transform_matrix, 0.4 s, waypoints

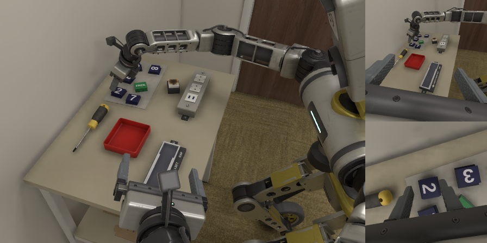R 661 -337 58, 42 -17 -89, -38 -93 0, 48. L 486 210 314, 7 -95 -32, -95 4 -30, 110. Base. Camera 469 507 745, -4 -69 -72, -100 2 4
right matrix: 0.826 -0.380 0.417 0.661 -0.337 -0.925 -0.175 -0.337 0.452 0.004 -0.892 0.058; gripper: 0.048
left matrix: -0.299 -0.952 0.065 0.486 -0.321 0.036 -0.947 0.210 0.899 -0.304 -0.316 0.314; gripper: 0.110
base: 0.000 0.000 0.000

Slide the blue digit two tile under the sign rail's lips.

right matrix: 0.827 -0.379 0.416 0.661 -0.337 -0.925 -0.174 -0.340 0.451 0.004 -0.893 0.026
left matrix: -0.299 -0.952 0.066 0.486 -0.321 0.036 -0.946 0.210 0.899 -0.304 -0.316 0.314
